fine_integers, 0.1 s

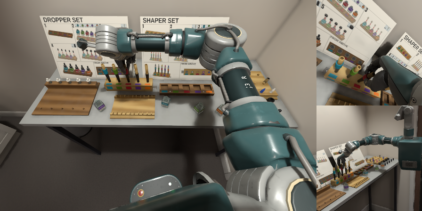R 617 15 127, 2 2 -100, 93 -36 1, 11, tips 15 32 124, 24 58 125, 6 59 125, -10 43 56, -22 42 51. Base. Camera 122 -20 526, 53 -14 -83, -25 -97 0
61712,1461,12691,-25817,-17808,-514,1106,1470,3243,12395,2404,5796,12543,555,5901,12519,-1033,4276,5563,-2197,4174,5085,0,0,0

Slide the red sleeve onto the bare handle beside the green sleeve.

61689,1452,12519,-25808,-17809,-472,0,1570,3643,12295,2304,5596,12443,555,5701,12419,-1067,4224,5603,-2151,4153,5136,6,9,-2
